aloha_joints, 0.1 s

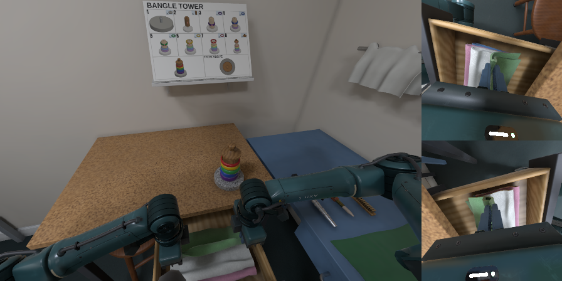R joints 69 49 -98 126 -116 79 -9, 318 -165 781, 0 0 -100, -100 0 0, 4. L joints 46 23 -74 115 51 -103 172, 319 42 778, 0 1 -100, 100 0 0, 7. Torso joints 358. Base. Head -12 35. Camera 115 -18 1303, 80 -17 -57, -21 -98 0
[0.800, 0.396, -1.294, 2.012, 0.897, -1.800, 3.008, 0.07, 1.210, 0.858, -1.719, 2.204, -2.018, 1.385, -0.163, 0.04, 0.358, 0.000, 0.000, 0.000, -0.208, 0.609]

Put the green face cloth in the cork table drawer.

[0.750, 0.389, -1.299, 2.012, 0.847, -1.805, 3.006, 0.06, 1.175, 0.860, -1.744, 2.216, -2.071, 1.366, -0.137, 0.00, 0.360, 0.000, 0.000, 0.000, -0.208, 0.611]
